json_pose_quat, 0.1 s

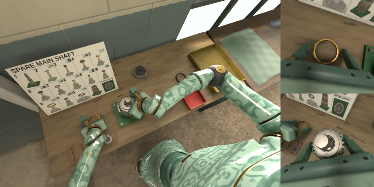R 529 97 139, 52 29 -80, 50 -87 1, 89. L 582 288 19, 60 -6 -80, -10 -99 0, 92. Base. Camera 369 205 783, 25 -28 -93, -56 -82 10
{"right": {"position": [0.529, 0.097, 0.139], "rotation": [0.078, -0.917, -0.246, -0.303], "gripper": 0.089}, "left": {"position": [0.582, 0.288, 0.019], "rotation": [0.017, 0.948, -0.047, 0.315], "gripper": 0.092}, "base": [0.000, 0.000, 0.000]}

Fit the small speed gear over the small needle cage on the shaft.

{"right": {"position": [0.529, 0.097, 0.135], "rotation": [0.076, -0.916, -0.247, -0.306], "gripper": 0.100}, "left": {"position": [0.582, 0.289, 0.019], "gripper": 0.052}, "base": [0.000, 0.000, -0.001]}
